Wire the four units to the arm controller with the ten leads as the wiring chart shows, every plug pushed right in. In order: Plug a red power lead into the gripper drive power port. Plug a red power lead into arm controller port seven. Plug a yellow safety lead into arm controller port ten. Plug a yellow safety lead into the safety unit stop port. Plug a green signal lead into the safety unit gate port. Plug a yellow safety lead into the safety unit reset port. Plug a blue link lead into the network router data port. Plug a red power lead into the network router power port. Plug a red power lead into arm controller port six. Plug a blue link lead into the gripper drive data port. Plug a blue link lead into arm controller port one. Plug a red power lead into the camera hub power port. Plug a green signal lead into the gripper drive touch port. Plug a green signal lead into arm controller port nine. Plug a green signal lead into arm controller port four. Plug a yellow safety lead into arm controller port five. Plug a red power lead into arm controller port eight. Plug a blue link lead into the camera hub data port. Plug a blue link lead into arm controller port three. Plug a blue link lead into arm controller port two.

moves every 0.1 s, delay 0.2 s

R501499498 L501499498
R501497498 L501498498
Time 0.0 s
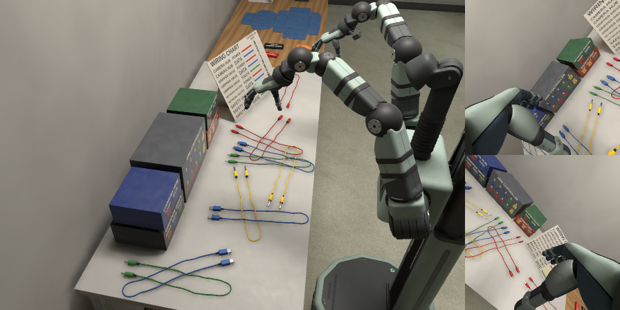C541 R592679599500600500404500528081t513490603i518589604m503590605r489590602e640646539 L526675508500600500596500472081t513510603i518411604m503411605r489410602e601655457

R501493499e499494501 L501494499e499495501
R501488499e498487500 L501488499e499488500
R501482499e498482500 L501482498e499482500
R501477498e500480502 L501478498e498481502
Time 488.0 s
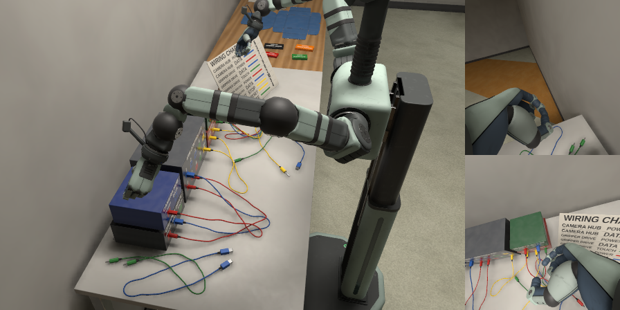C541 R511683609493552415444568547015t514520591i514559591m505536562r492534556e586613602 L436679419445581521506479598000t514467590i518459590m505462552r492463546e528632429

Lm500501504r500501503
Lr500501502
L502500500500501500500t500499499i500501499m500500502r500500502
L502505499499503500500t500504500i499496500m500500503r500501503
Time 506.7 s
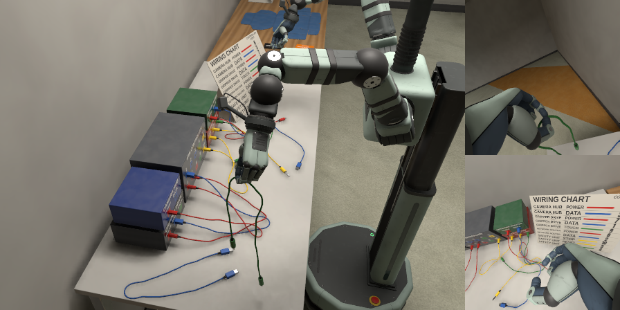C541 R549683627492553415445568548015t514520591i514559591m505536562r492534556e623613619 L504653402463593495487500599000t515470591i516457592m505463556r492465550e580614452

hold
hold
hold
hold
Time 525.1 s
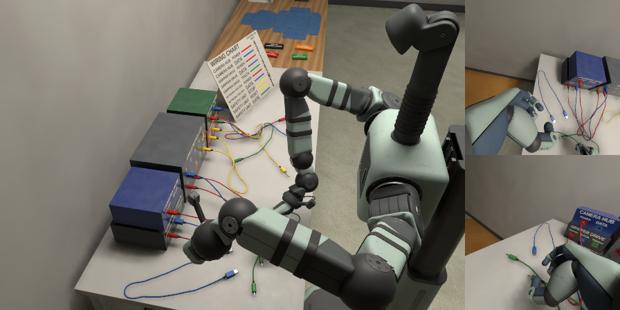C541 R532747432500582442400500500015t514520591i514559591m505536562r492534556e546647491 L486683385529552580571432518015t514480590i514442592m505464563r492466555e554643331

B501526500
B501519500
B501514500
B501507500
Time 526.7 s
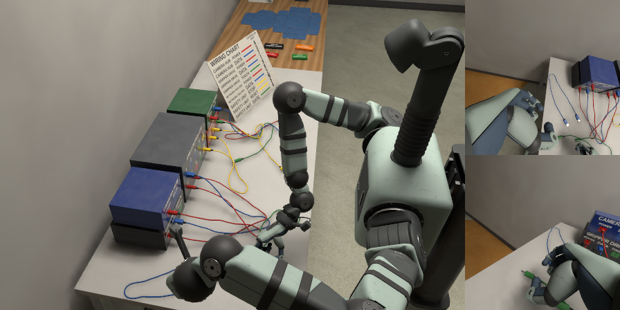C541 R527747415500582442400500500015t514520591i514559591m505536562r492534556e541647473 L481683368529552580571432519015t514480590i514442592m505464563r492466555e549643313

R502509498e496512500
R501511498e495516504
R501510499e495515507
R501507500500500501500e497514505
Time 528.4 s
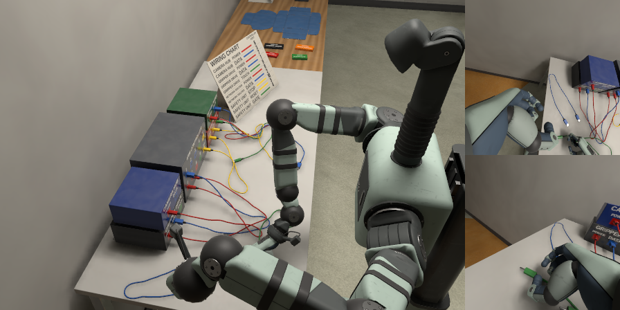C541 R519763412501582442400500498008t514525589i515554590m505536561r492534554e537665474 L481683368529552580571432519015t514480590i514442592m505464563r492466555e549643313

R500515501e499522510
R501509502e500514507
R501505502e499508502
hold
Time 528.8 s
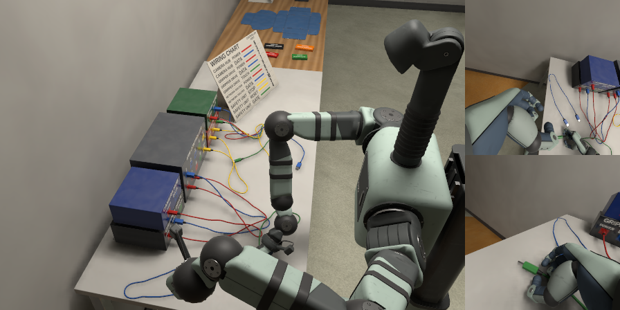C541 R517771412501582443400500498012t514522590i514557591m505536562r492534555e536672475 L481683368529552580571432519015t514480590i514442592m505464563r492466555e549643313

hold
hold
hold
R501501500
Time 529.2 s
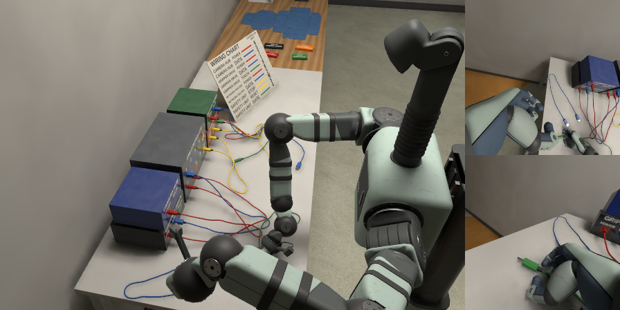C541 R517772412501582443400500498012t514522590i514557591m505536562r492534555e536674476 L481683368529552580571432519015t514480590i514442592m505464563r492466555e549643313

hold
R501501501
hold
hold
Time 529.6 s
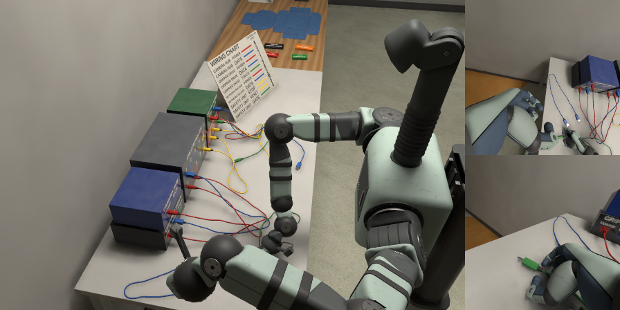C541 R517772412501582443400500498012t514522590i514557591m505536562r492534555e536674476 L481683368529552580571432519015t514480590i514442592m505464563r492466555e549643313

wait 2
R501500500t500501500i500499500
Rt500505500i501495500
hold
Ri501495500
Ri500495500
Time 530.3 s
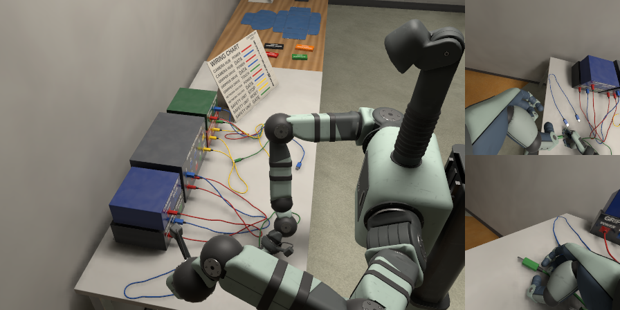C541 R517772412501582443400500498010t515523590i515556591m505536562r492534555e536674476 L481683368529552580571432519015t514480590i514442592m505464563r492466555e549643313

Ri500495500
Rt500501500i500495500
Rt500502500i501495500
Rt500503500i501495500
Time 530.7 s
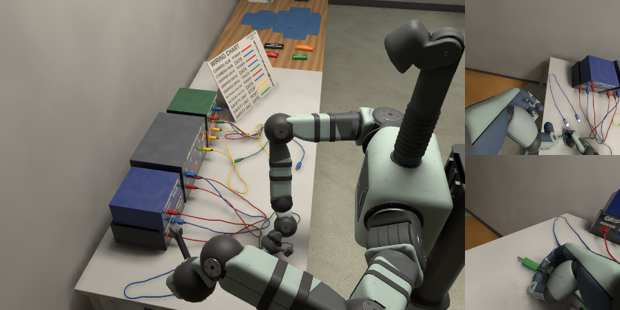C541 R517772412501582443400500498003t515527590i515550592m505536562r492534555e536674476 L481683368529552580571432519015t514480590i514442592m505464563r492466555e549643313

Rt500504500i501495499
R501499501t500501499i500498499
Rt500505498i500495497m500500499r500500499
Rt501509496i502491495m500500497r500500497
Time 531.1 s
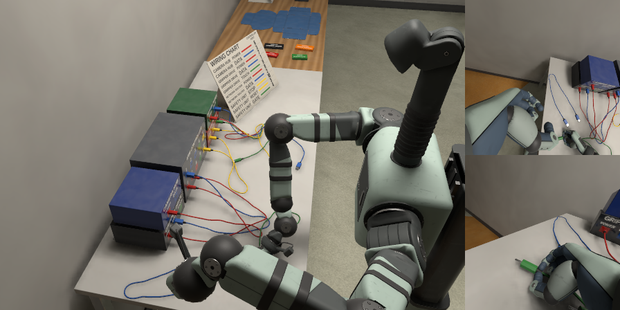C541 R517772412501582443400500498000t515529591i516545592m505536562r492534555e536674476 L481683368529552580571432519015t514480590i514442592m505464563r492466555e549643313

Rt501507497i502493496
Rt501507497m500500497r500500498
R501498500t500505498i501495498m500500497r500500498
R501496500r500500498
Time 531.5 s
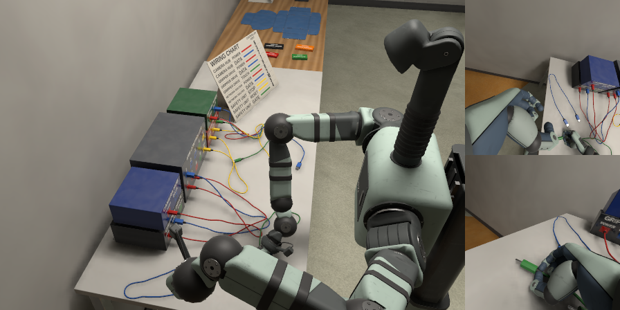C541 R517772412501582443400500498000t515530590i516544592m505536559r492534553e536674476 L481683368529552580571432519015t514480590i514442592m505464563r492466555e549643313

R501492501m501500497r500500498
R501488501r500500498
R501484501
R501482501i500495497m500501499r500501498
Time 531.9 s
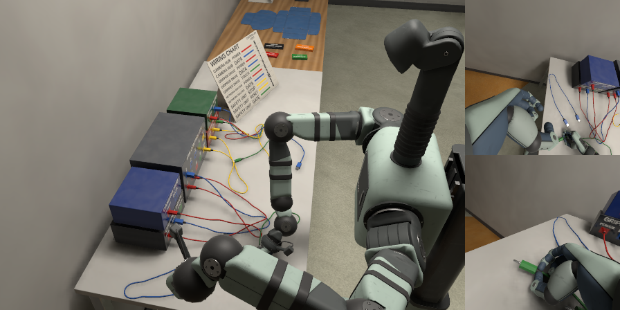C541 R517771412501582443400500498000t514530591i517544592m505536556r492534551e536673476 L481683368529552580571432519015t514480590i514442592m505464563r492466555e549643313

R502485500
R501489500
R501494501
Rm500501499r500501499
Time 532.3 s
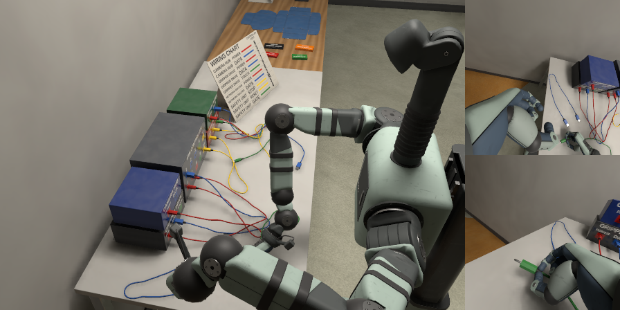C541 R517764412501582442400500498000t514530591i516544592m506537554r492535548e537667477 L481683368529552580571432519015t514480590i514442592m505464563r492466555e549643313

hold
hold
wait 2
R501499500
hold
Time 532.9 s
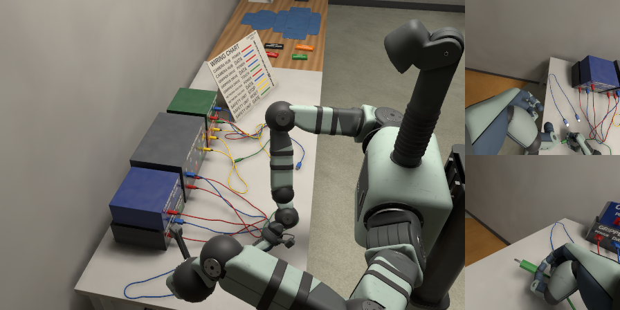C541 R517762412501582443400500498000t514530591i516544592m506538553r492536547e537665478 L481683368529552580571432519015t514480590i514442592m505464563r492466555e549643313

hold
hold
R501493501
R501486502500502499500
R499474505500506498500
